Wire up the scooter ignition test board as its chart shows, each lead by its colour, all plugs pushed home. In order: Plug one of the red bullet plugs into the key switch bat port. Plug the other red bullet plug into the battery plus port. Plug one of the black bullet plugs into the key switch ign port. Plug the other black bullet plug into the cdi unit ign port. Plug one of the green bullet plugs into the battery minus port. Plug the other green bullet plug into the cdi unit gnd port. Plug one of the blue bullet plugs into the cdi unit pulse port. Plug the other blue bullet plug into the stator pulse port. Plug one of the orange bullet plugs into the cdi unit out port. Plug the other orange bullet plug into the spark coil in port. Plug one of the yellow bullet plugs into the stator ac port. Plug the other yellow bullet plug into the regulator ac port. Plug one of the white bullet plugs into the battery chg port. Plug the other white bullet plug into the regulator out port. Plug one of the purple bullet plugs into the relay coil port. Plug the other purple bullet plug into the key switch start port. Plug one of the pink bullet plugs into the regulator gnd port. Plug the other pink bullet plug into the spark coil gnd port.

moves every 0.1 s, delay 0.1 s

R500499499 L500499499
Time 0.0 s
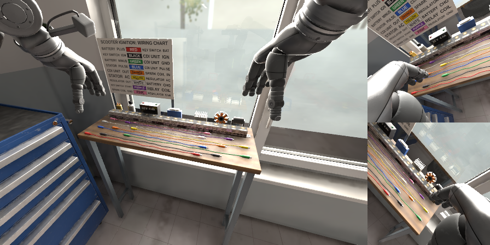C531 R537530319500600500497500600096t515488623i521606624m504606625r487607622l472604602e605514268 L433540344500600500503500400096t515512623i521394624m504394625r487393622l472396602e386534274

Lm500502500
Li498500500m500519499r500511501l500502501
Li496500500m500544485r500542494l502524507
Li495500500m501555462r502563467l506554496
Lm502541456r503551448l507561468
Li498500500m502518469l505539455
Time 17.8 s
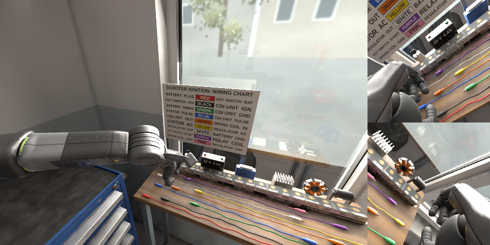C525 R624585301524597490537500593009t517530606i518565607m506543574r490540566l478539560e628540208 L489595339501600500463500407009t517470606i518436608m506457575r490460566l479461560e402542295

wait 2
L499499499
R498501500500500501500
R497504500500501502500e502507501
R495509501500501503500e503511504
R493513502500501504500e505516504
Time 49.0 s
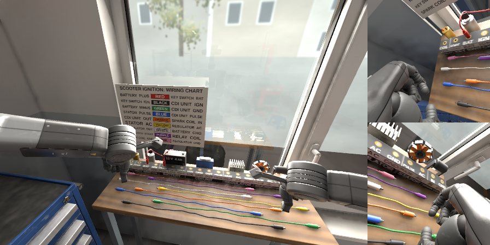C525 R581614329514599493548499588009t518530606i518565608m506543574r490540566l478539559e626551264 L443600344486599493547500412009t518470606i518435607m506457574r490460566l478461559e400523284

R495513492497491492500 L496529501499518508500e493521507
R495512492498492492500 L496528501499517508500e493522507
R495512492498492492500 L496527501499517507500e492521505
R496512492498491492500 L496525501499518507500e492522504
R496512492498491493500 L497525500500518508500e490524503
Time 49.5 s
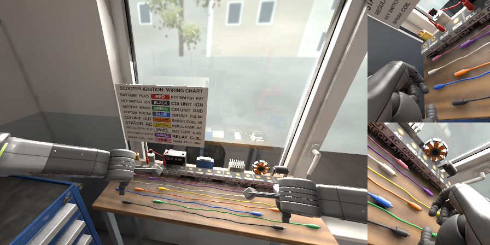C525 R579621326529595492534498594009t518530606i518565608m506543574r490540566l478539559e624552268 L441614345471596496518502402009t518470606i518435607m506457574r490460566l478461559e397533288

R495512492498491493500 L498524499501518508500e492525503
R495512493499492492500 L498523499501517507500e494520502
R496511493499493492500 L497521500501515506500e496513501
R497507494500494495500 L498515500502512505500e498509501
R498505495500496497500 L499510499501508504500
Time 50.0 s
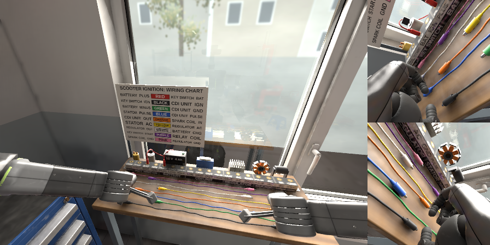C525 R578627322542591495519497598009t518530606i518565608m506543574r490540566l478539559e622554272 L440627346458591508487503401009t518470606i518435607m506457574r490460566l478461559e393543289

R499502497500498498500 L499504499501504502500
hold
hold
hold
R499502500 L501502499
R500506501 L502506499
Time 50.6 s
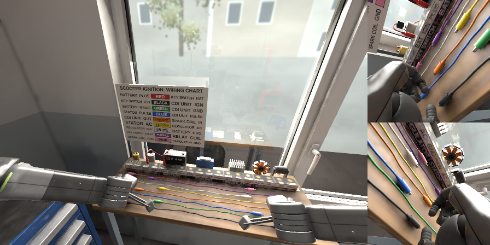C525 R578628322544590496517497599009t518530606i518565608m506543574r490540566l478539559e621554273 L439628346457590511483504401009t518470606i518435607m506457574r490460566l478461559e393544289

R500512502500499500500 L503512500
R500515502 L503515500500499500500
R499516501 L503516500
R499514499t500503500i500497500 L501514499t500497500i500502500
R499511498t500505500i500495500 L500511499t499495500i500504500
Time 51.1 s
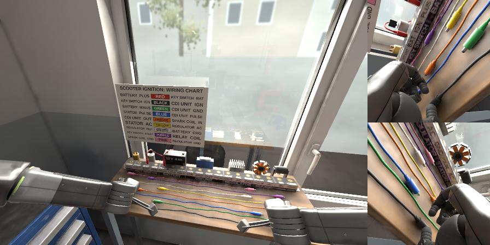C525 R578634323544590496516497599009t518530606i518565608m506543574r490540566l478539559e620556275 L441634347457590510484503401009t518470606i518435607m506457574r490460566l478461559e395548292

R499509498 L500509498i500504500
R499505499i501495500 L500505499t500497500i501505500
R499503500i501495500 L500503499i500505500
Rt500501500
R500502499t500499499i500498499 Lt501503500i500500501
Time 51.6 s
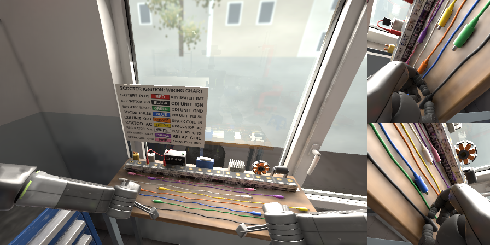C525 R578638323544590497516496599002t517534606i519558608m506543574r490540566l478539559e619558277 L441638347457590510484504401001t517465606i518441607m506457574r490460566l478461559e396551293

R500502499t501503498i501495498m500500498r500500498l501500499 Lt501500499i500502499m500500499r500499499l500500499
Rt501507497i501493497m500500497r500500497l501500497 Lt501496497i501505497m500500497r500500497l501500497
Ri501493497m500500497 Lt501494497i501506497
Ri501493497m500500497r500500497l501500497 Li501505498m500500497r500500497l501499497
R500502499t501507497m500500497r500500497 Lt501494498i501506498m500500497r500500497l501499497
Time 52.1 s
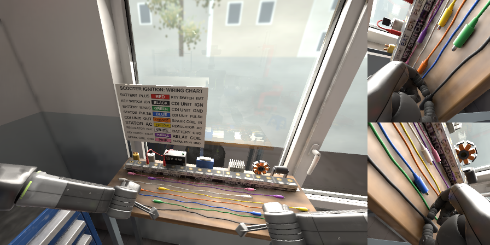C525 R578638323544590497516496599001t517535606i518557607m506544571r490540563l479539557e619558276 L441638347457590510485504401001t517465605i519442606m507457572r490460563l479461557e396551293

Rm500500497l500500498 Lm500500497r500500497
Rm500500497r500500497l500500498 Li501507498m500500497r500500497l500500498
Lt501493498m500500497r500499497l500500498
Rm500500497r500501497l500501498
R500500499 L499499498499500500500t501493497m500500497r500499498l500499498
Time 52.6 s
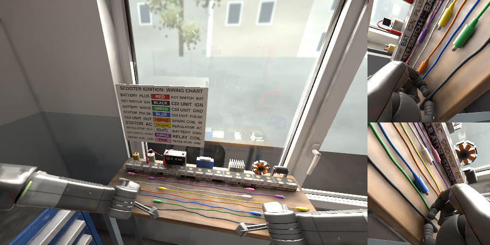C525 R578638324544590497516496599001t517535606i519557607m507544567r490540559l479539554e619558276 L441638347457590510484504401000t517465605i518442607m507457567r490460559l479460553e396551293

R499496499 L500495498
R498490499m500501498r499501498l500501499 L501487499
R497482500t501506497 L503476499t501496498i501505497m500499498r500499499l500499499
R496477500t501504498i501496498l500501499 L504469500500498499500t500498499i500503498
R495475500500501500500t500503499r500501500 L504467502500494498500m500499500r499499500l500499500
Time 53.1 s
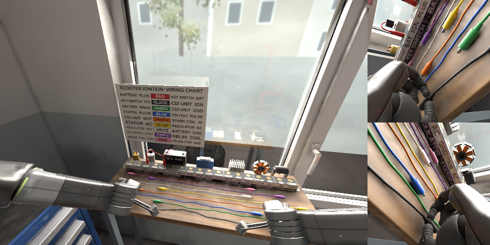C525 R577635323544590496516497599001t518535606i518557608m507544563r490542557l478541552e619557275 L442633346457590510484503401000t517465606i518442608m507457564r490459557l478459551e396548292

R494475502500503501500m500500501l500500501e497488502 L502467506499490497500l500500501
R493476505500506502500r500501501e494487506 L501467510498486496500
R492476508500509503500m500500502r500500501 L501468512498482495500
R490477510500512503500 L501468513499480495500
R489477511500514504500 L501469514500481494500
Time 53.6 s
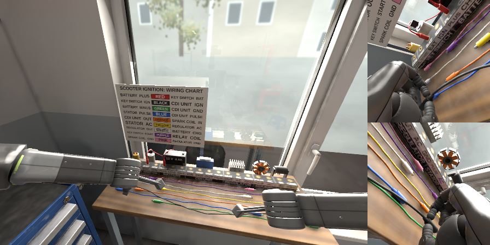C525 R574622326540591492525497597001t518534606i519557608m507545565r490542557l478541552e617550278 L443616350463593499507501400001t517465606i518443607m507456564r490458557l478458552e399539292

R489477511500515504500 L501470515500481493500
R490477511500515504500 L501476517501482491500
R489477511501514504500 L503481521503484489500
R489477511501514504500 L503486525505485488500
R489479512502514504500 L504490527506486487500
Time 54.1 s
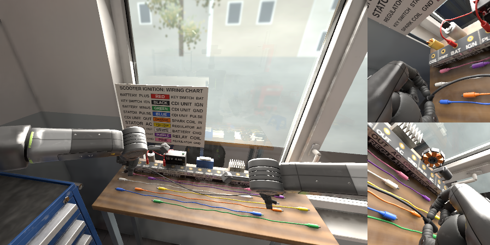C525 R569612331531594484547499588001t518534606i519557608m507545565r490542558l478541552e611547283 L445605358477597491535500406001t517465606i518443607m507456564r490458557l478458552e403537293

R490482514503513505500 L504492527507487486500
R492485516504512506500 L505492528509487486500
R494488518506511507500 L505492528509487487500
R495492520507510508500 L505492528510487487500
R495494521508510508500 L505492527510487487500e510503506
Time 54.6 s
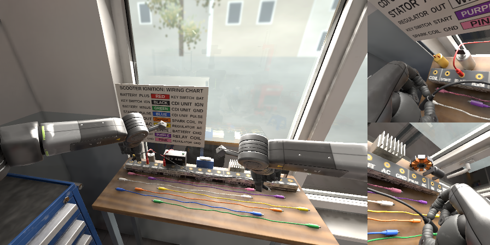C525 R564604339519597484565500576001t517534606i519557608m507545565r490542558l478541552e606544287 L449601373501600500556500417001t517465606i518443607m507456564r490458557l478458552e406540296

R495494521508510508500 L505493527511486488500e511504506
R495493521509509508500 L506493526511487489500
R496494521509509508500 L505495523512487489500
R495493522510510507500e494500505 L506497518513487489500
R495494521510510507500e492498506 L506503510514488489500
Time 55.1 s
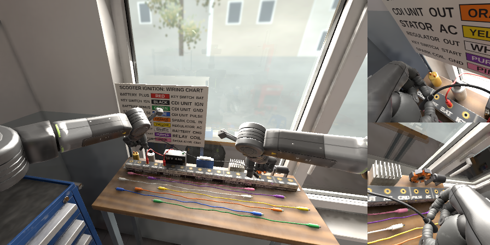C525 R561601351501600497578500563002t517534606i519557608m507545565r490542558l478541552e604545290 L452597388521595523575500434001t517465606i518443607m507456564r490458557l478458552e411543299

R494494521510510507500e493500506 L507508503515489490500
R495493521510509506500 L506510498515489490500
R495494521510509506500 L507513495515489490500
R495495522510510506500 L507514495515489491500
R494494522511510505500 L507513495516489492500
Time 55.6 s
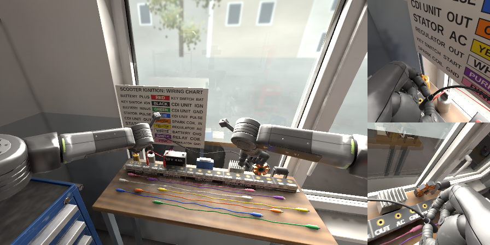C525 R558600364491599515587500548002t517534606i519557608m507545565r490542558l478541552e600547293 L456603391529581550586500450001t517465606i518443607m507456564r490458557l478458552e410550299

R494494521511510505500 L508513495516489492500
R491497518511509505500 L508513495517489493500
R487502514512509504500 L508513495517489493500
R481507509512508504500 L508513495517490494500
R476511505513508504500 L507513496516490495500
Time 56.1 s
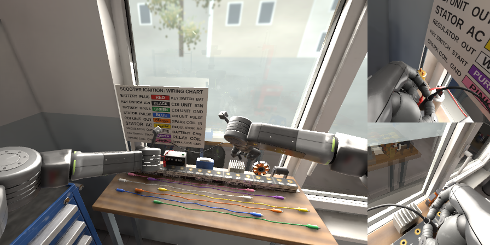C525 R553599374488593535594500533002t517534606i519557608m507545565r490542558l478541552e594549298 L460609390526560576594501467001t517465606i518443607m507456564r490458557l478458552e413559302

R473514503513508504500 L506513498514492496500e520514508
R473515502513508503500 L505514502510494498500e521509507
R474515501512507503500 L503513505506496499500
R474513501512507503500 L502512507
R478512501510506502500 L501512506
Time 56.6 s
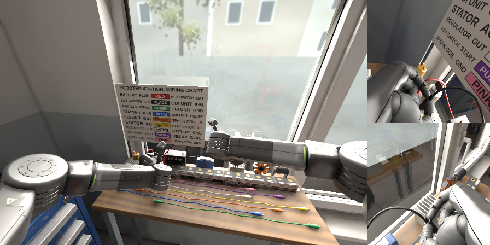C525 R541605376488582555598500521002t517534606i519557608m507545565r490542558l478541552e585555303 L463615391519544588598501478001t517465606i518443607m507456564r490458557l478458552e421564304

R483509501508505501500 L500508505
R491504500 L500505503
R496502499502501500500
R499499499
hold
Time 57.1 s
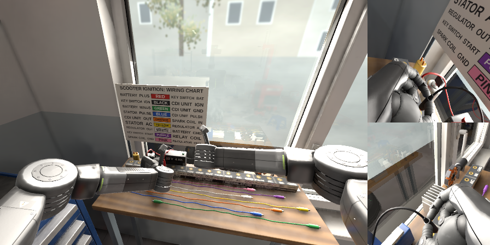C525 R535609377491577563599500515002t517534606i519557608m507545565r490542558l478541552e580558305 L463619393519544588598501478001t517465606i518443607m507456564r490458557l478458552e423566304

hold
hold
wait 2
R501498499t501503499i500497499
hold
hold
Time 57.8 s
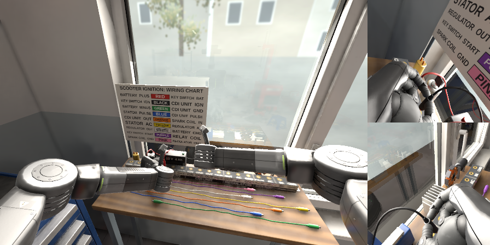C525 R535609377491577564599500515002t518534606i518557608m507545565r490542558l478541552e580558305 L463619393519544588598501478001t517465606i518443607m507456564r490458557l478458552e423566304

hold
L500500499
L500502499
L500503499501500500500
L500503499
L500504499
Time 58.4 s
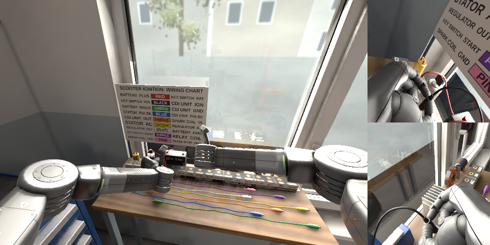C525 R535609377491577564599500515002t518534606i518557608m507545565r490542558l478541552e580558305 L463619393519544588598501478001t517465606i518443607m507456564r490458557l478458552e423567304

L499504499
L499503499
L499503499
Li501504498m500500501
Lt499497499i501505497
